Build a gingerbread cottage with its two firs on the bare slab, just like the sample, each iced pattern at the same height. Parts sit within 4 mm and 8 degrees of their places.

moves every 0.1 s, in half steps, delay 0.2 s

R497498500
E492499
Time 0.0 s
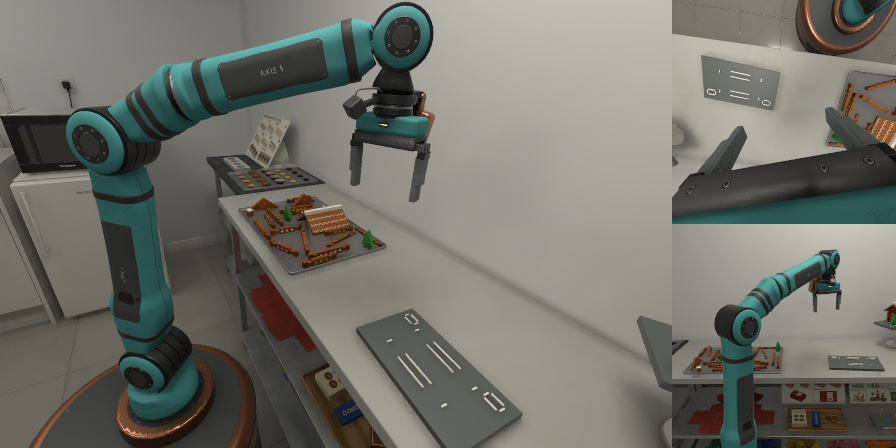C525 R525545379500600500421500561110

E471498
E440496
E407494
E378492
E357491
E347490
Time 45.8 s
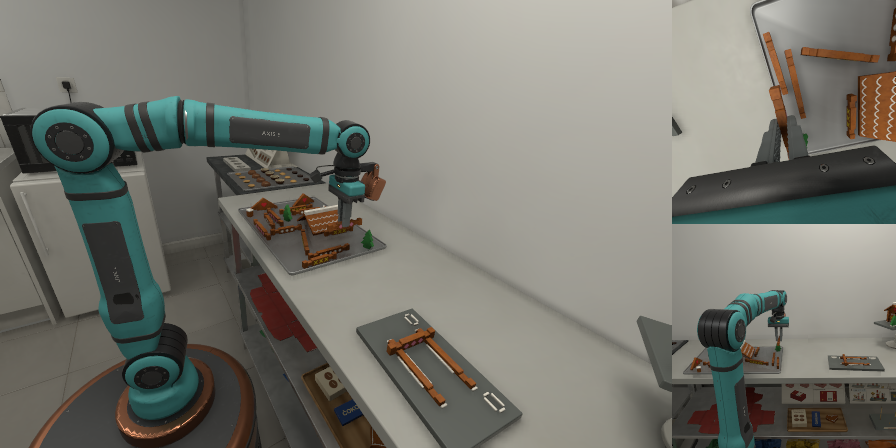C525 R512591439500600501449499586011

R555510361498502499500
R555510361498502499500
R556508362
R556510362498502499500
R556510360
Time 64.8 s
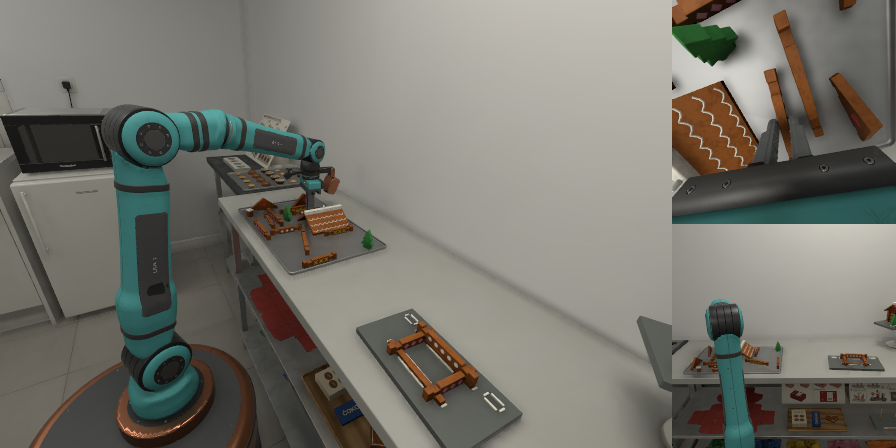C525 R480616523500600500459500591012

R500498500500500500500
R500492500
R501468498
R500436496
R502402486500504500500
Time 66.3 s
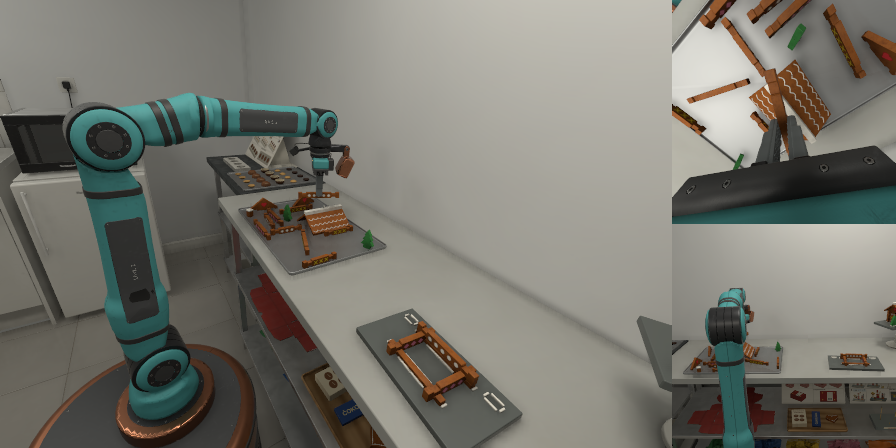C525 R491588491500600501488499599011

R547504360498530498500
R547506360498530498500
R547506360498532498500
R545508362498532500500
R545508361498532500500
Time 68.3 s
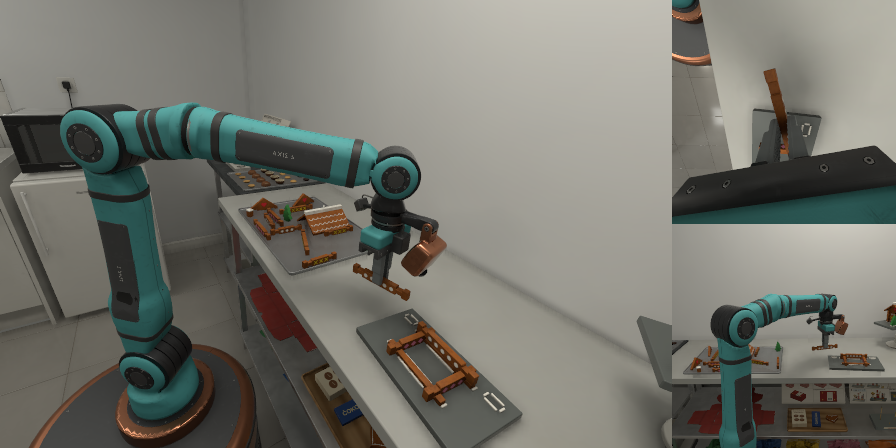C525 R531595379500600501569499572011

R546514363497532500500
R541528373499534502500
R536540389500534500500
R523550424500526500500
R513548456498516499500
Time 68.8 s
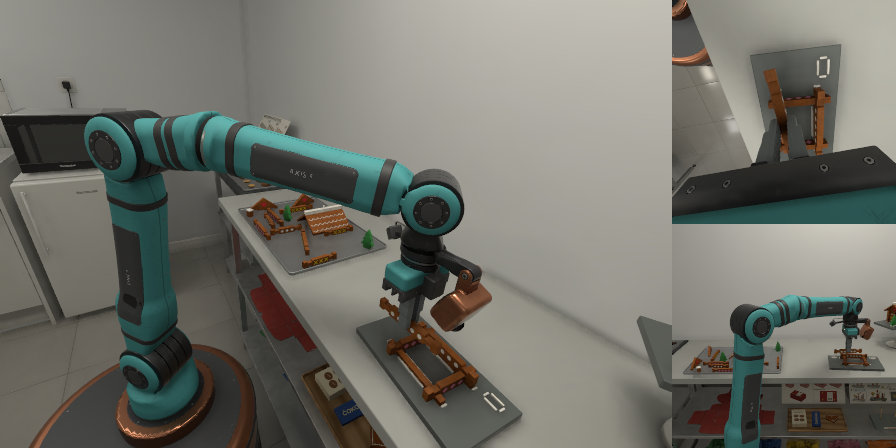C525 R540598351500600501584500554011

R504534481
hold
hold
hold
hold
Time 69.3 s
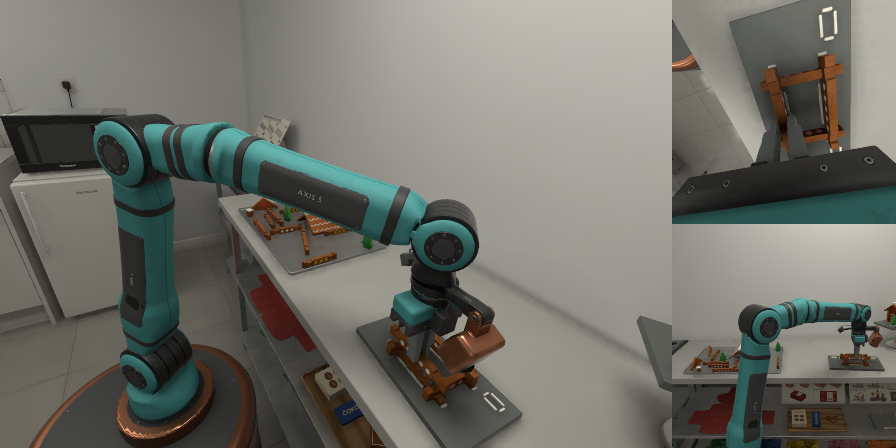C525 R542606344500600500589500546011

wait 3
R497496501
hold
hold
R496508500
R496518498
R496526498502500501500
R498524499
R498516499
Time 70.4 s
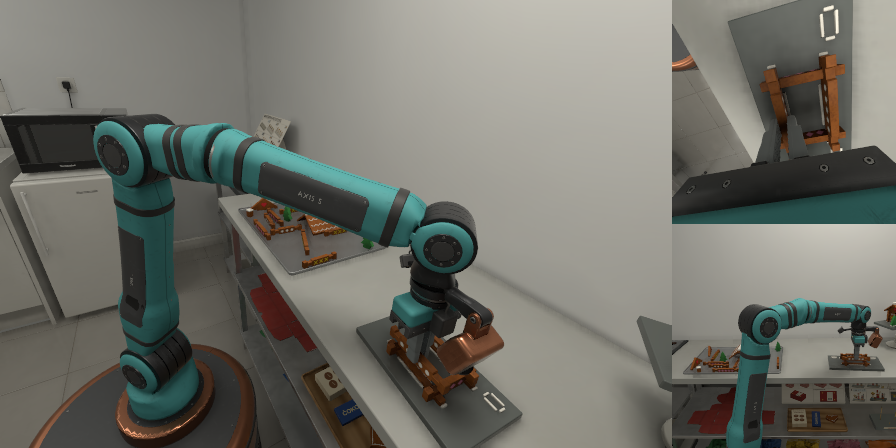C525 R542608344500600500589500546011

hold
hold
R498500499500500500513
hold
hold
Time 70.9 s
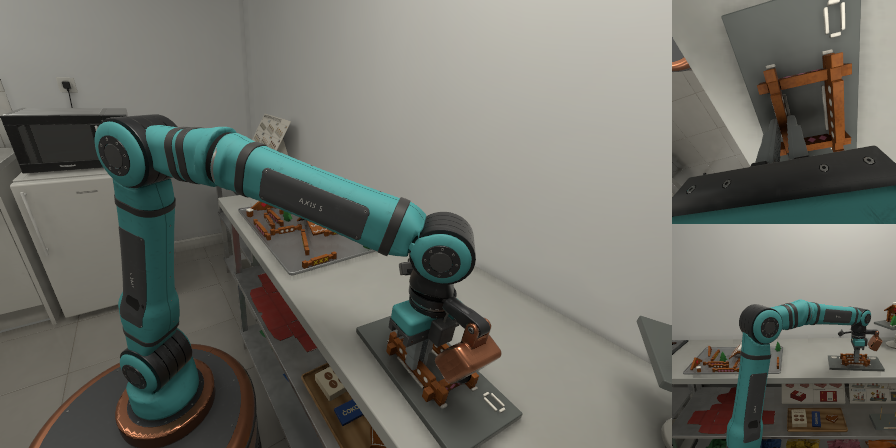C525 R542611344500600500589500546011

hold
R496492500
R496466503500502500500
R494440508498506499500
R484432526498520499500
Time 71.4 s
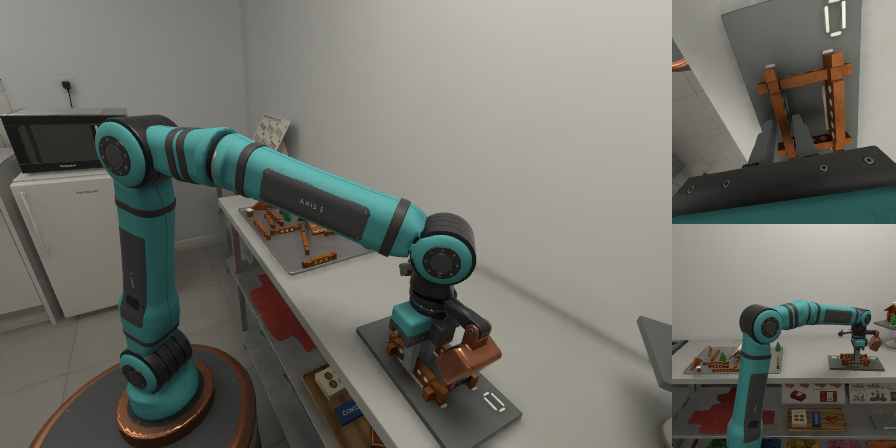C525 R542611344500600500589500546024

R472442546500534500504
R459464573500544500500
R449480594500548500500
R440492611500548500500
R435496615500548500500
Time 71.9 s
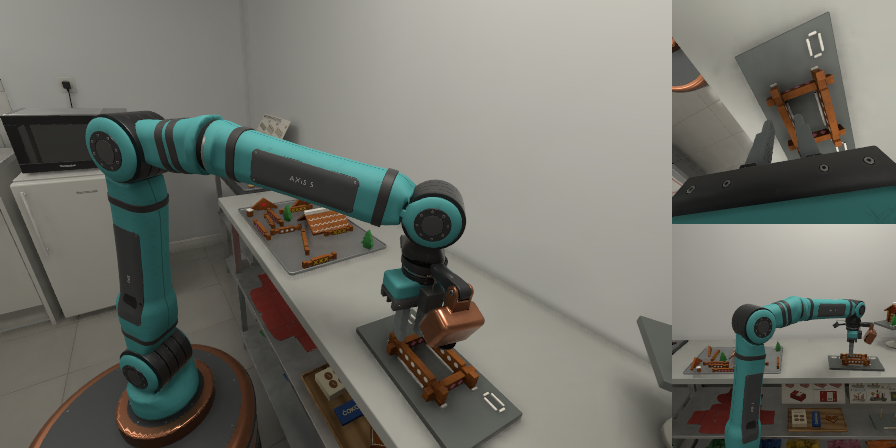C525 R538600352500600500596500528028

R433500620502548500500
R432502621502550500500
R433504621502550500500
R433504622502550500500
R434504621502548500500
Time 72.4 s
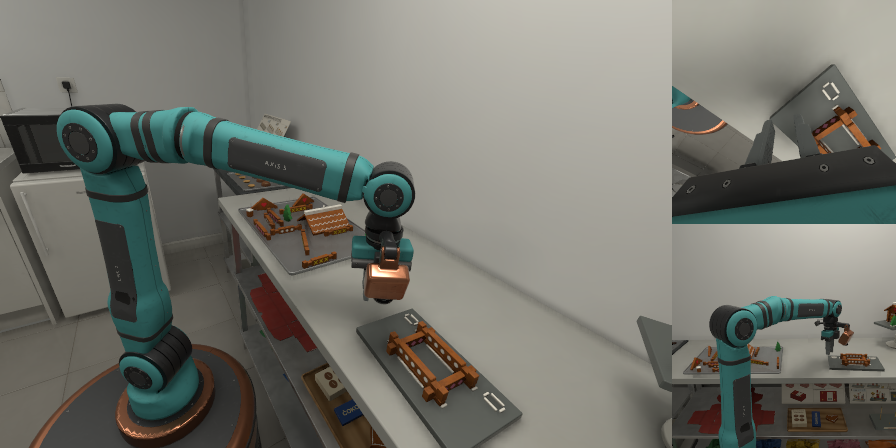C525 R525600376500600499600500493028

R434504623502548500500
R433506622502548500500
R432506623502548499500
R433504622502550499500
R432504622503550501500
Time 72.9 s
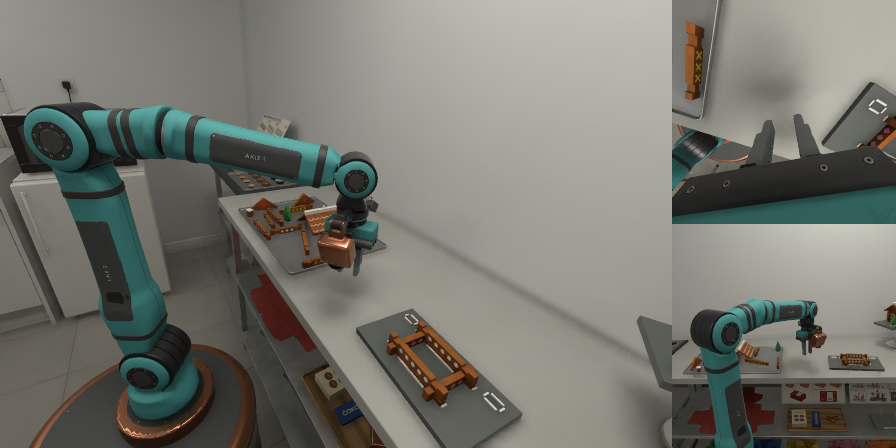C525 R512602401501600499591499459028

R435506619501550502500
R440510611501548502500
R449520594503546500500
R460530572503542500500
R474536544503532500500
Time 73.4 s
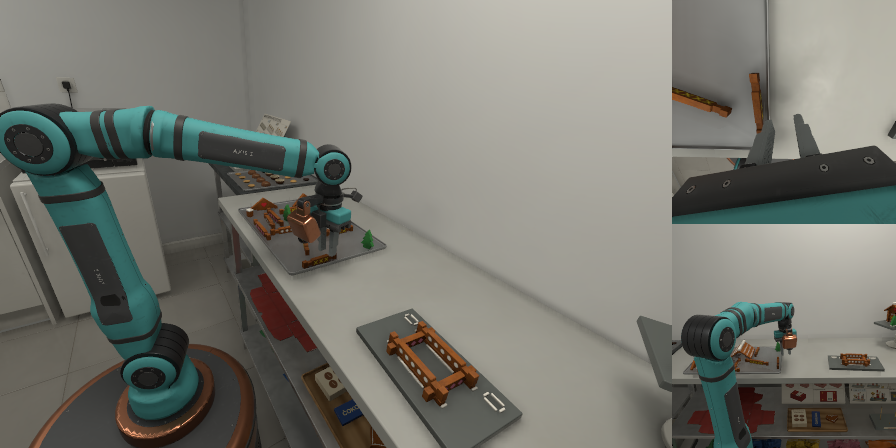C525 R499604425500600499572499430028

R484536525502520501500
R493526512
hold
hold
hold
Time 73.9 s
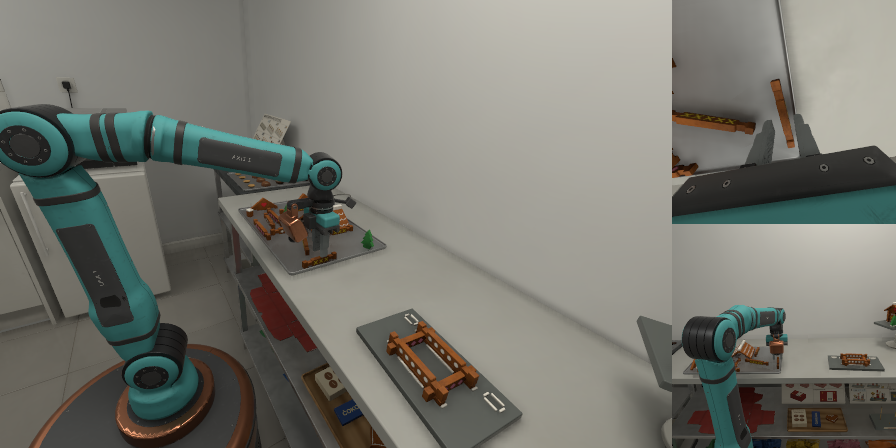C525 R495611434500600500558500418028

hold
R500512497
R500526497
R500528497
R498520499
hold
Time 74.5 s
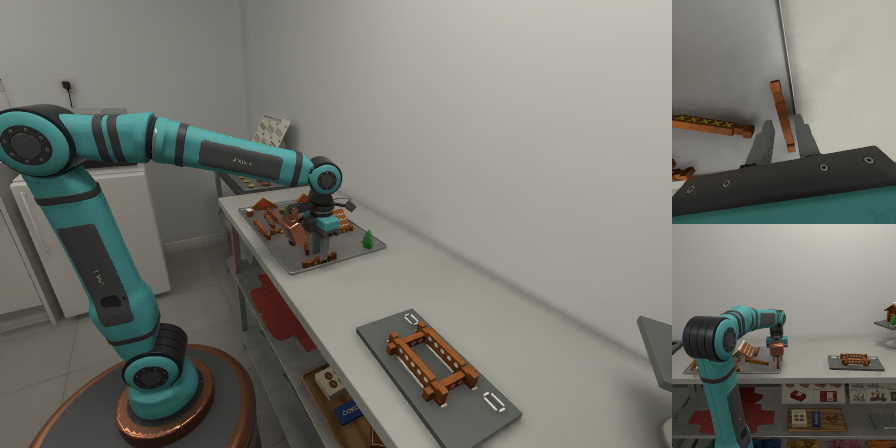C525 R495614433500600500558500418028

R497504500
hold
R498498499500500500488
R498498499
hold
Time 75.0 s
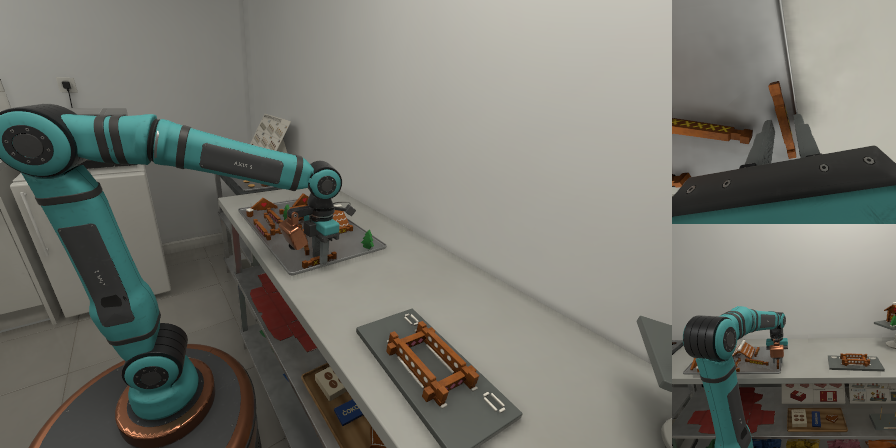C525 R495616434500600500558500418028

hold
R498498499501500498484
hold
hold
hold
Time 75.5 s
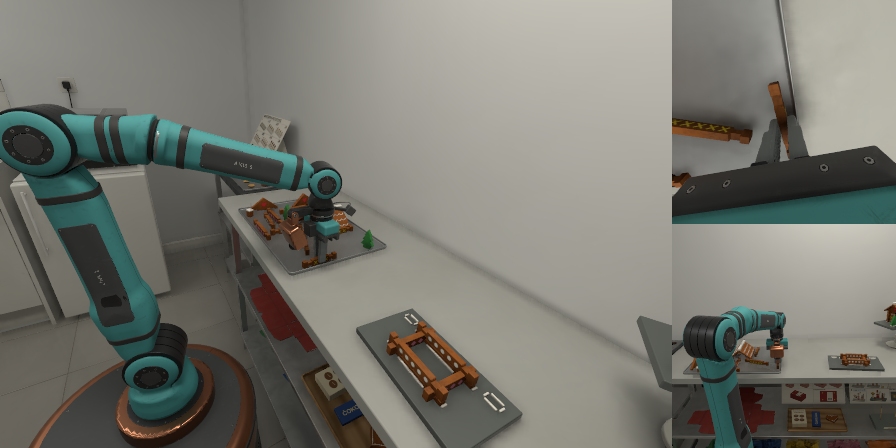C525 R495616433500600500558500418011

R498494499
R498470499
R502442494
R516424470500504500500
R537422441500506500500
R558442411499506502500
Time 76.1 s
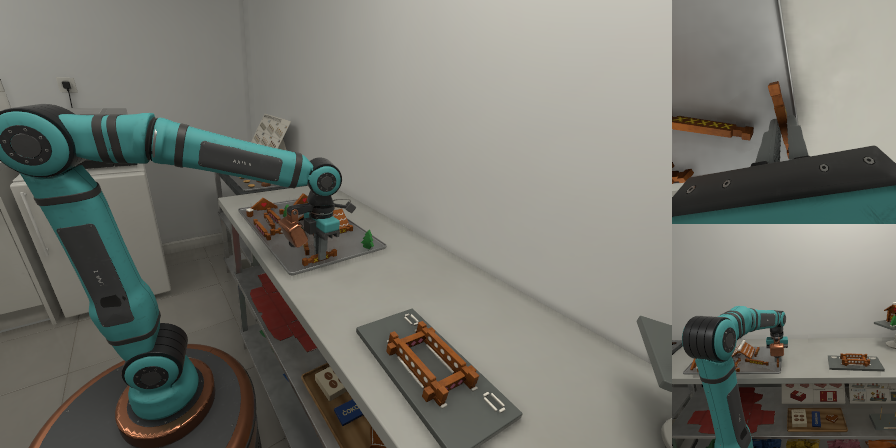C525 R496612433500600500558500418011

R568462394497506501500
R574480383498506499500
R574488381498506499500
R576490380
R576490380498504499500
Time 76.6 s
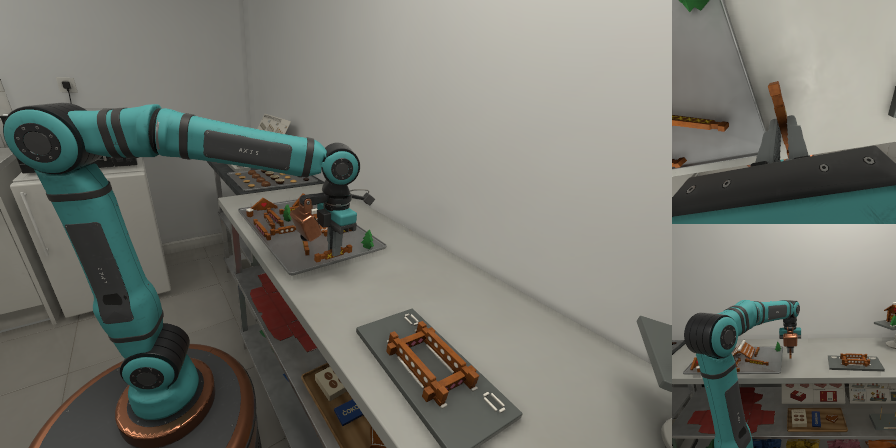C525 R507601417500600501554501416011

R576490380498506499500
R574490381
R576490380498506499500
R576490380
R576492380498506499500
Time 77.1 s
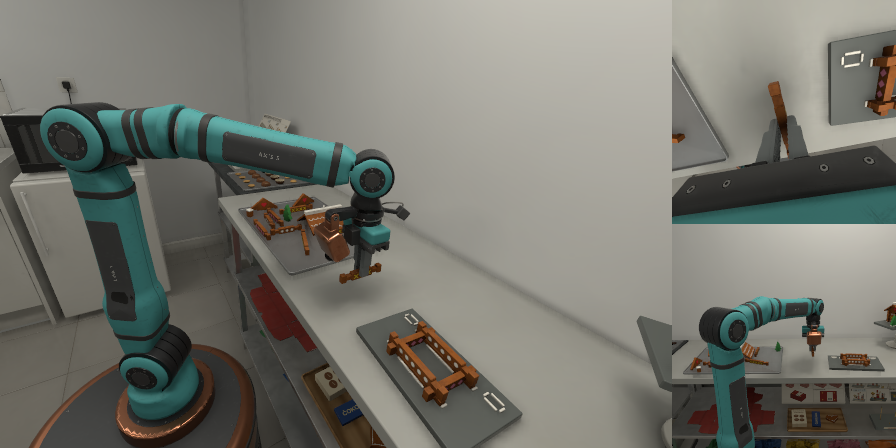C525 R522599393500600501551501414011

R574496381
R568506389498506499500
R562518402498506499500
R544528428
R528532456498504499500
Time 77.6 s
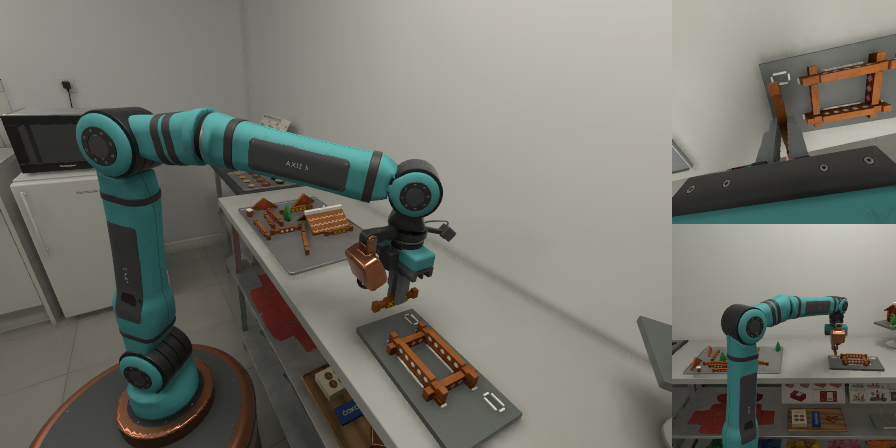C525 R538598368500600501548501413011

R511524479
hold
hold
hold
hold
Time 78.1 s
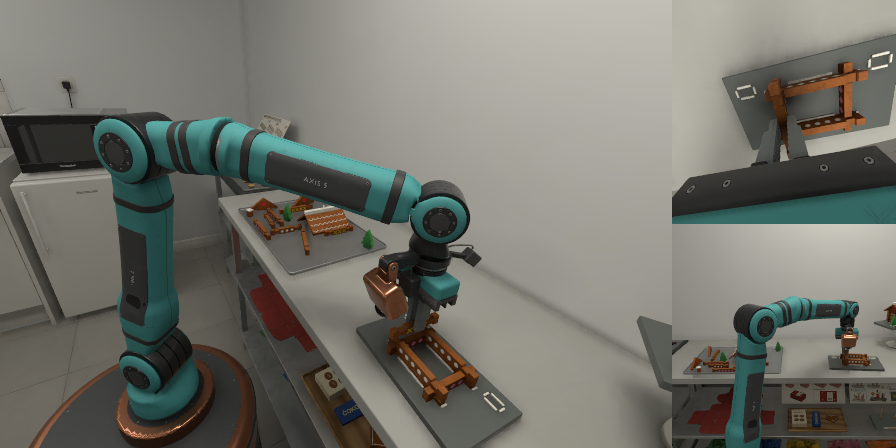C525 R544604359500600500546500411011

R498508499
R498518499
R498524499
R497524501
hold
R496508500
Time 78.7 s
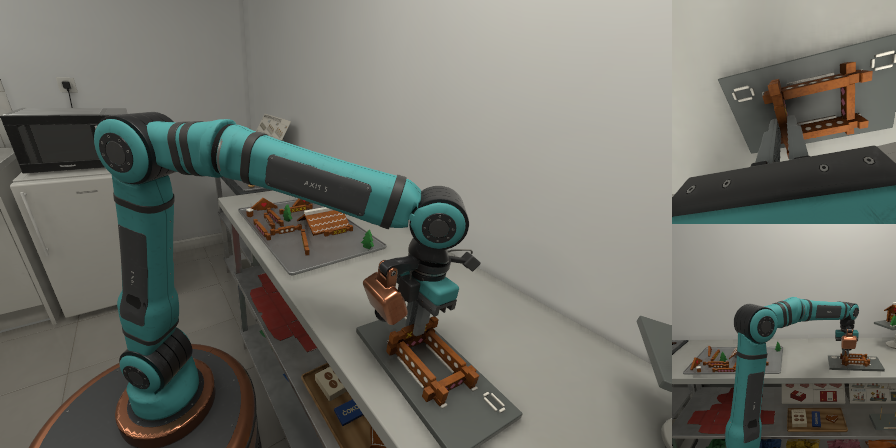C525 R545606359500600500546500411011

hold
hold
R498500499500500500513
hold
hold
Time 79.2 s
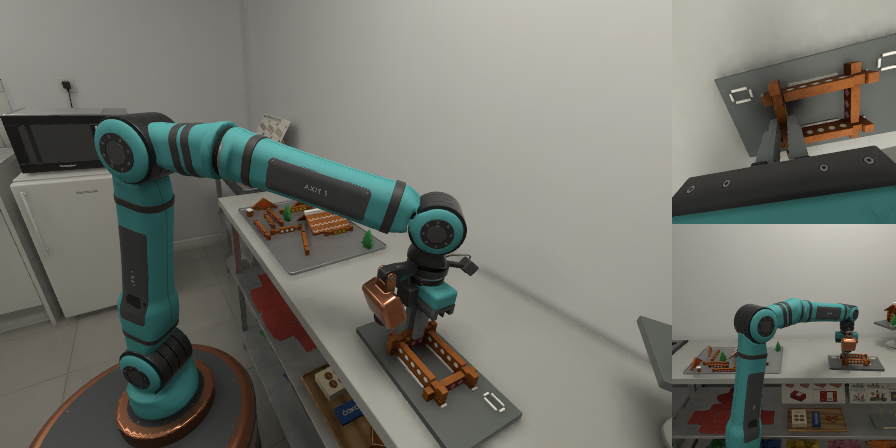C525 R544608359500600500546500411011

hold
R497492501
R496468503500496500500
R495440506500492500500
R492432516500478500500
R489440528500464500500
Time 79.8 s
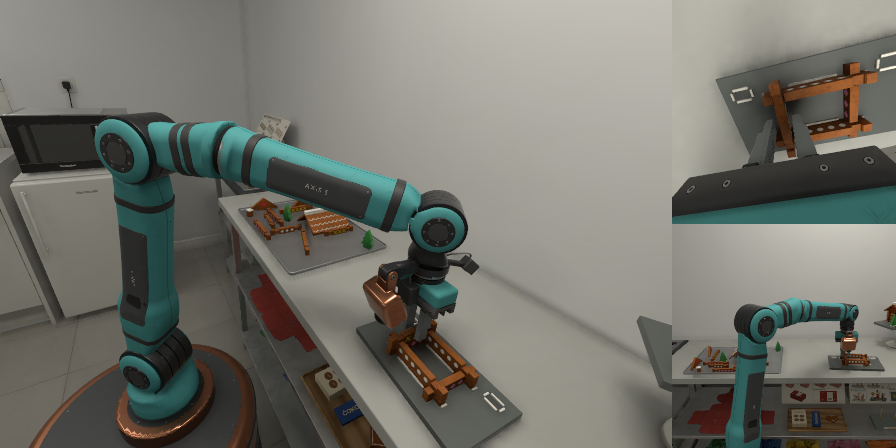C525 R545606359500600500547500412024

R486460540500454500500
R483472548500452500500
R479482557500450500500
R477488565500450500500
R478492569501450499500
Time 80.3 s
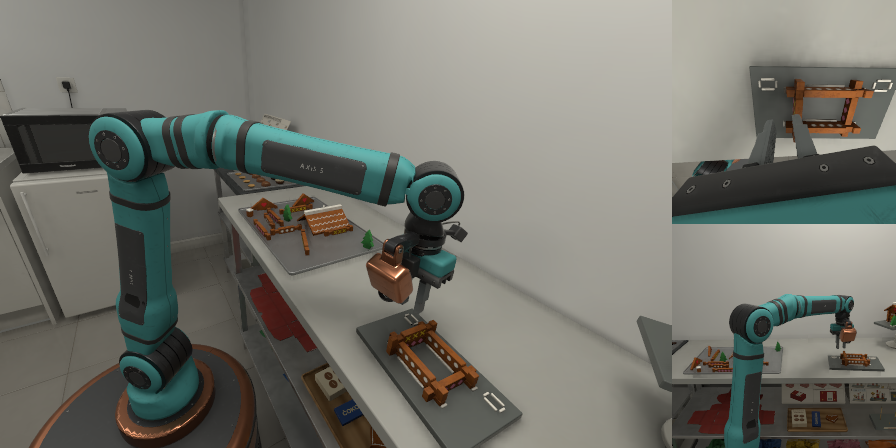C525 R542597366500600500568500427024

R477492572502450499500
R476494572502450499500
R476494574500450500500
R475494572500450500500
R475494572500450500500
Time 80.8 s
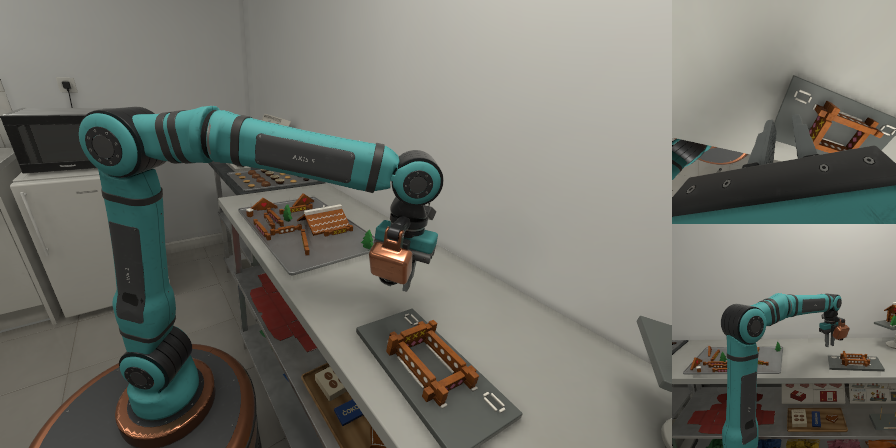C525 R538596380500600500590500456024

R477494572500450500500
R477494573502450499500
R476494574502450500500
R475494572502450500500
R476494571500450500500
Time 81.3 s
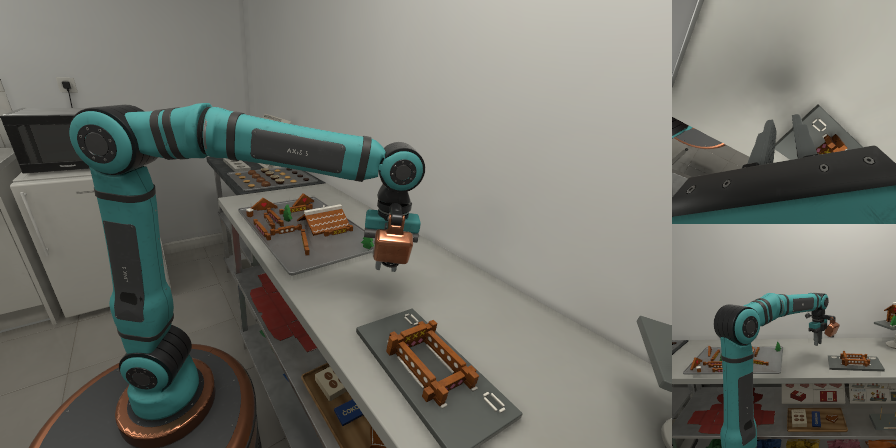C525 R534595395500600500600500491024

R477494572500450500500
R476494572500450500500
R476494573500450500500
R474494574502450500500
R475494572502450501500
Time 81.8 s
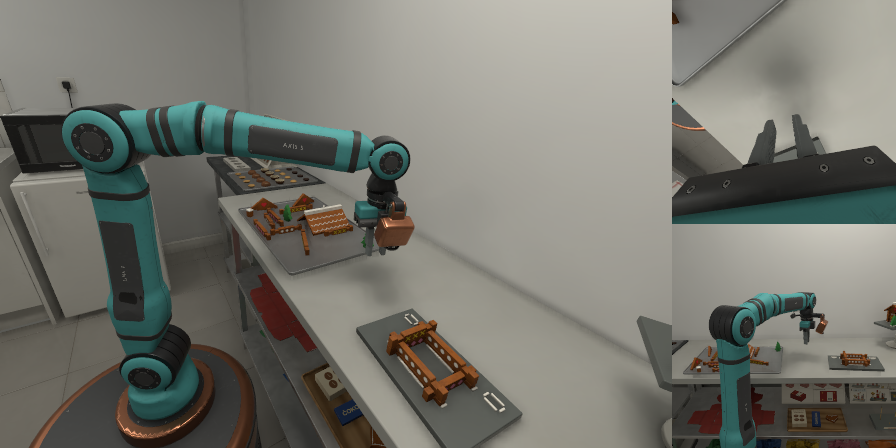C525 R530594410500600499596500527024

R476494572502450501500
R476494573500450500500
R476496574500450500500
R477496574501450498500
R476496573501450498500
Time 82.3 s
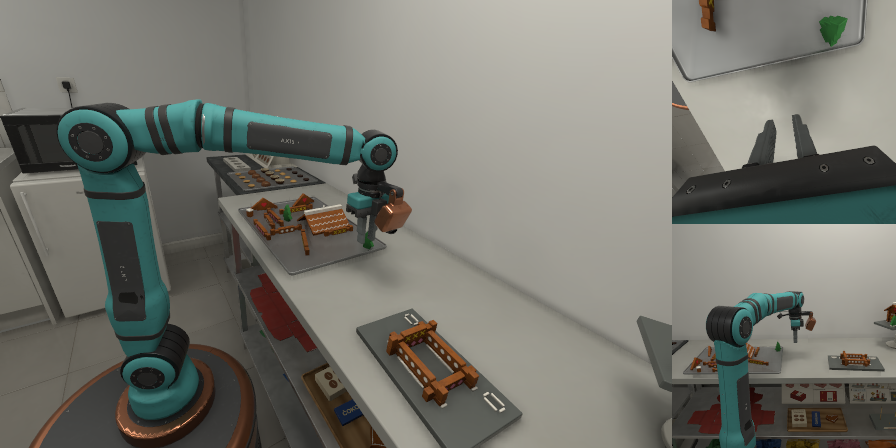C525 R525594426500600499581500559024

R476496573501450499500
R477496572501450501500
R477496573501450502500
R476498573501450502500
R476498573502450499500
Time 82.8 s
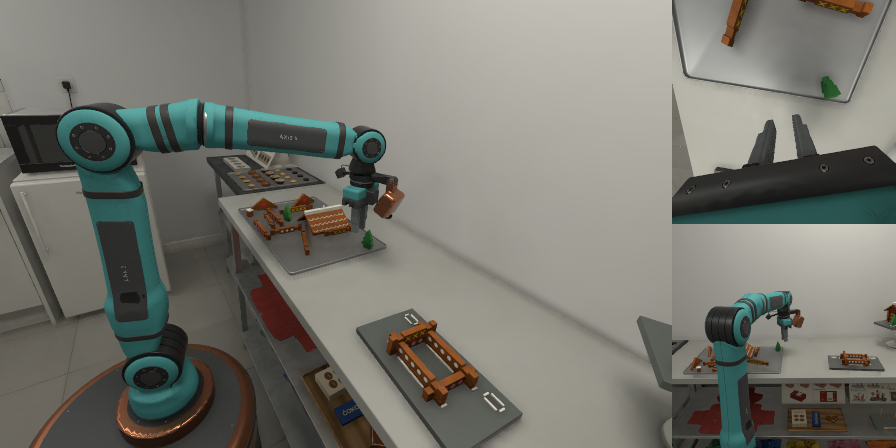C525 R521593441500600499555500584024

R476500573502450499500
R476502573502450499500
R476506572500450500500
R475508572500450500500
R475510574500450500500
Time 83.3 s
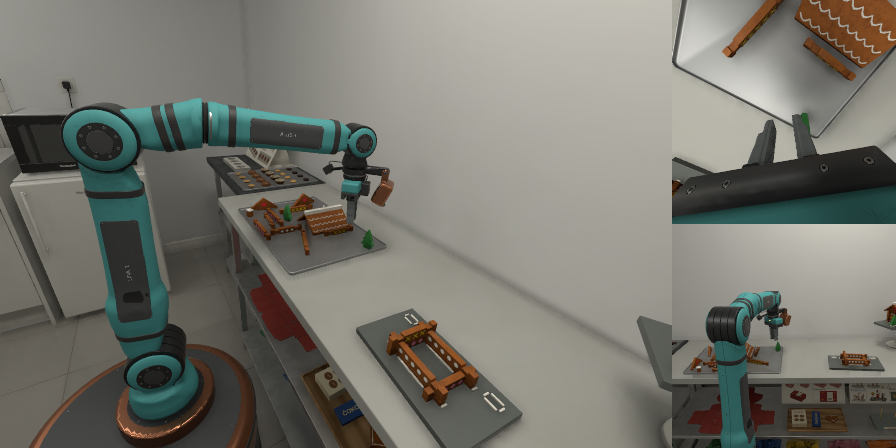C525 R517594456500600500521500598024

R476512573502450500500
R476514571502450500500
R477516567502450500500
R479520560500450500500
R482526554500452500500
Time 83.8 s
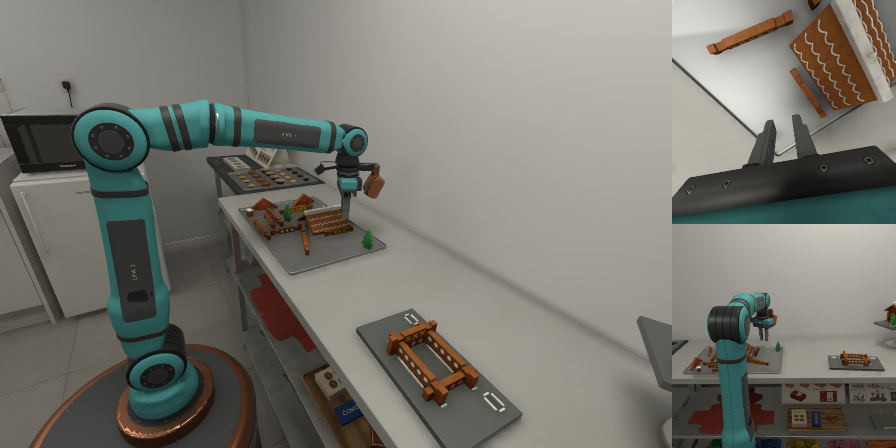C525 R512597471501600500485500599024

R485540543500454500500
R488552536502460501500
R491558522502470501500
R495552511
R496536503
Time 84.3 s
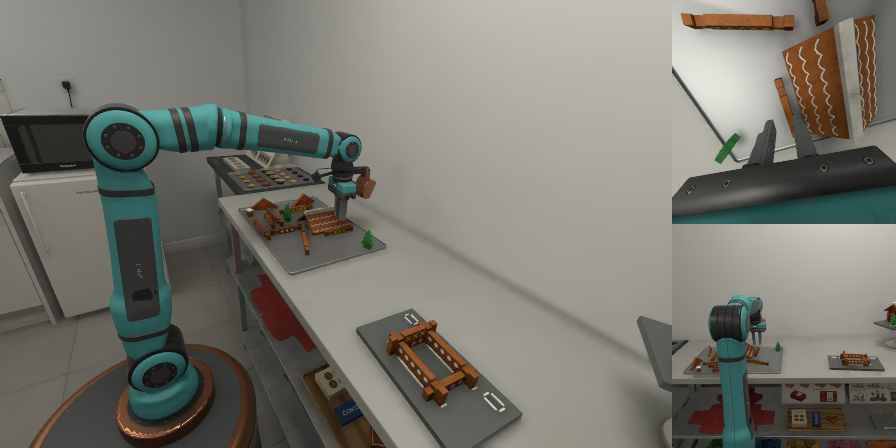C525 R509605481500600500454500589024

hold
hold
hold
hold
R498512499
R498524499
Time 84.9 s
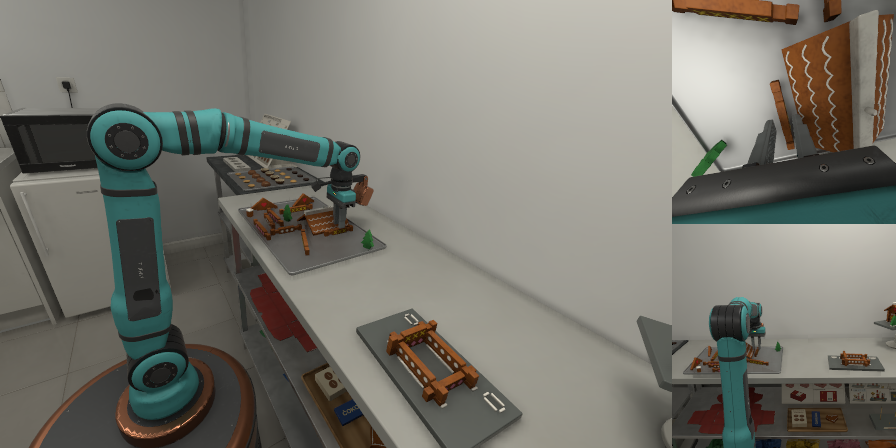C525 R509611482500600500450500587024

R500528500
R498520499
R498510499
hold
hold
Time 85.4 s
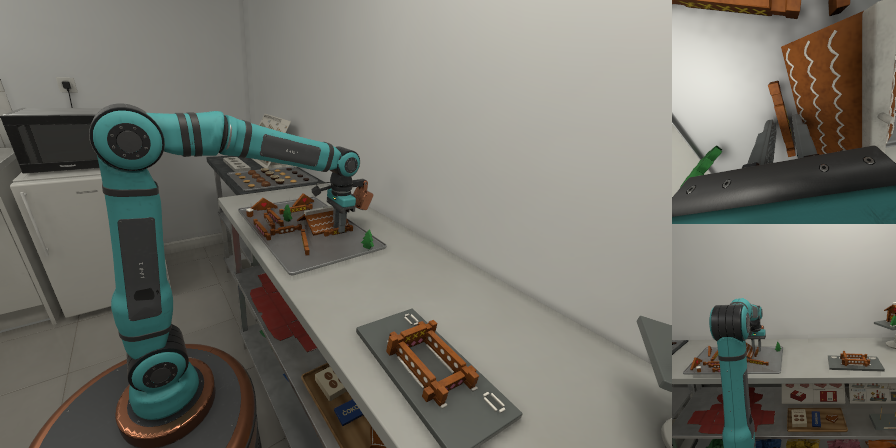C525 R509615482500600500450500587024

R497498501500500500492
hold
hold
hold
R498498499500500500484
hold
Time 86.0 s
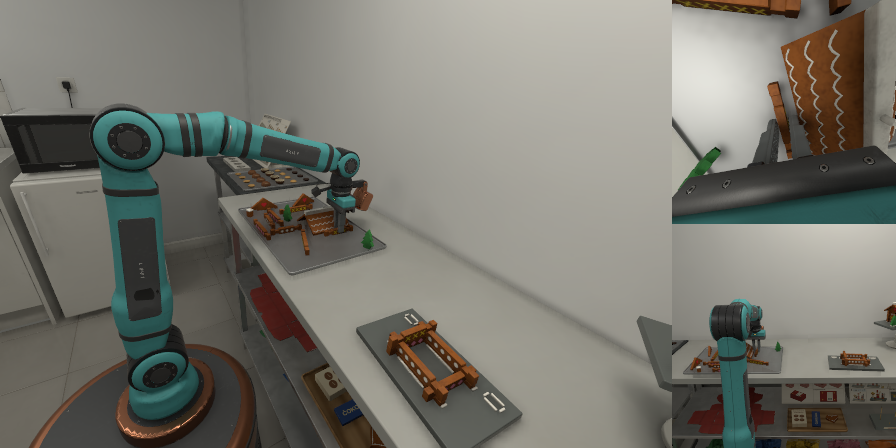C525 R509616482500600500450500587016

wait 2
R498492499
R498468499
R499438497
R503406483
R508390466
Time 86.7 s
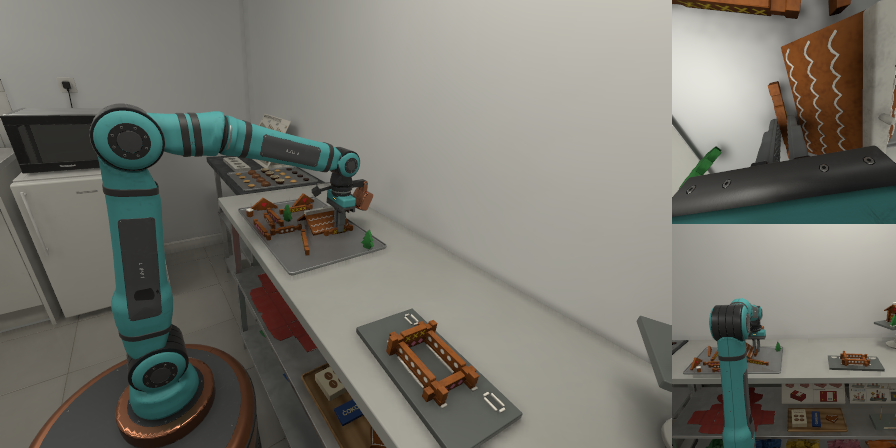C525 R509615482500600500450500587011

R518402432500502500500
R528424403
R535448382
R539464370
R541476367
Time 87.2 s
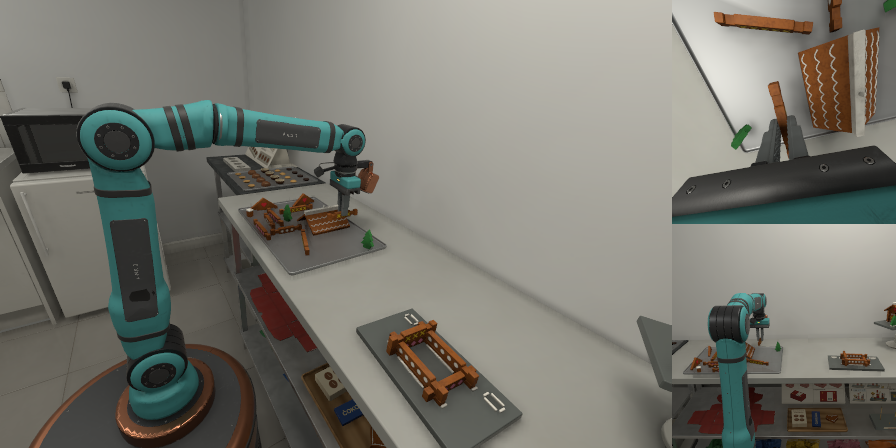C525 R512596473500600501451499587011

R542484365498502499500
R542490365
R540496364
R540500362
R541502363
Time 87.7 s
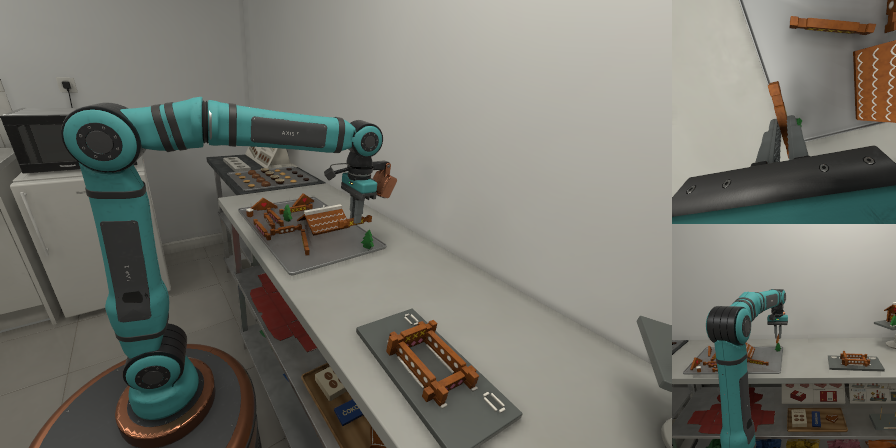C525 R521591446500600501451499587011

R541504363
R541504363
R541506363498502499500
R541504363
R541506363
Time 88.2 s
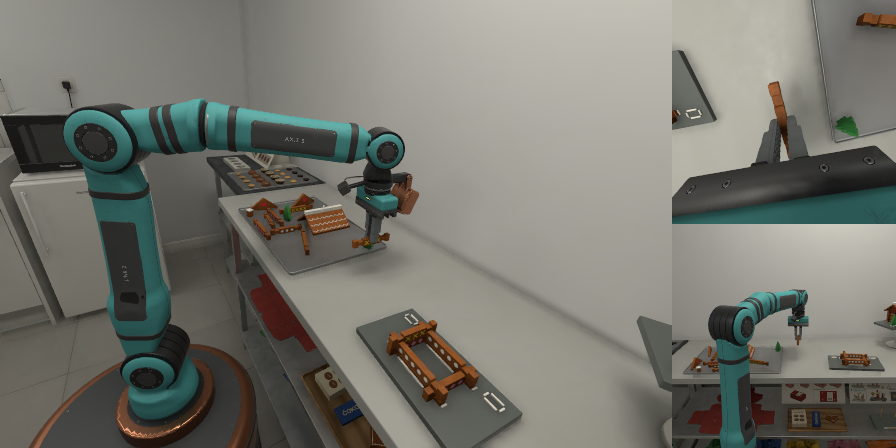C525 R529592419500600501452499588011

R542506364
R542506364
R542506363
R542506363498502499500
R540506363
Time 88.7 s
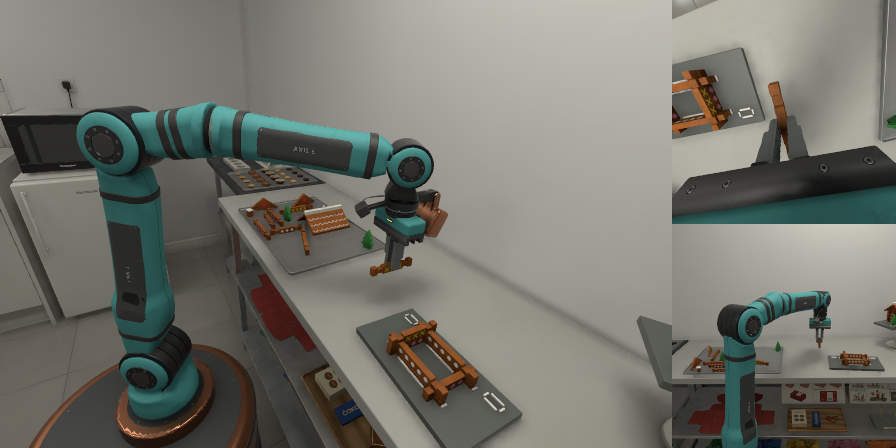C525 R538593391500600501453499588011

R541506363
R541508363
R542508364
R541510366
R537520375497502501500
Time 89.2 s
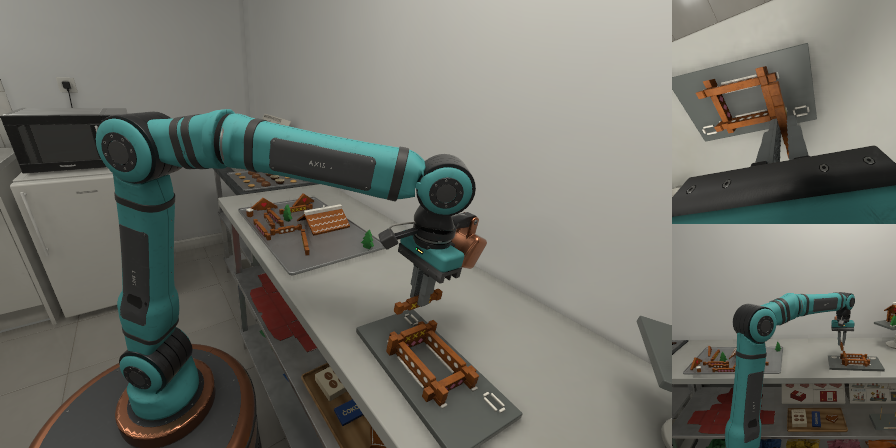C525 R547594363500600501453499588011

R532534392
R522542424
R511542456
R503528481
hold
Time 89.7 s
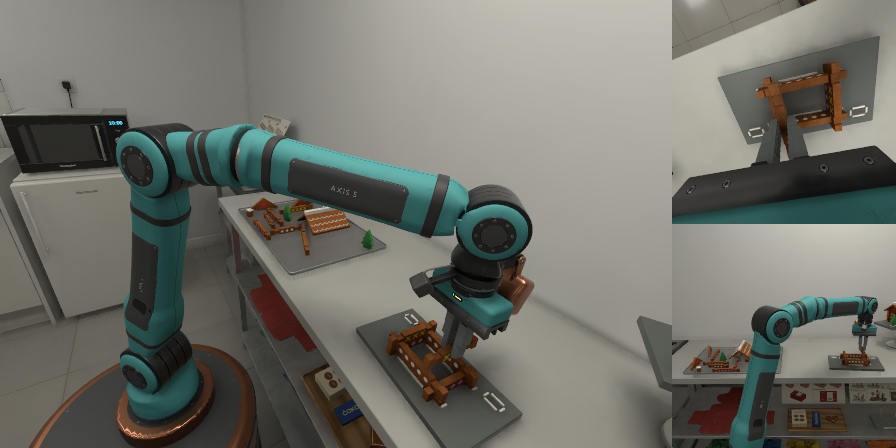C525 R555600339500600500454499589011

hold
hold
hold
R498508499
R498518499
R498526499502500501500
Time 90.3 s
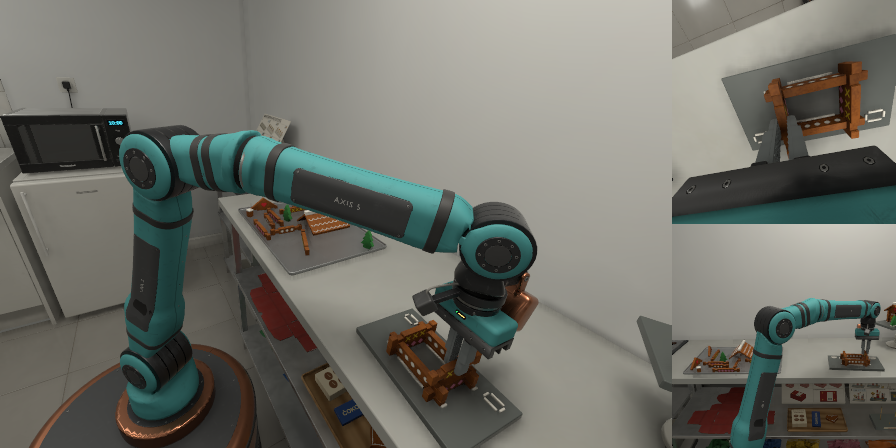C525 R556604337500600500454500589011

R497524501
R496516500
hold
hold
hold
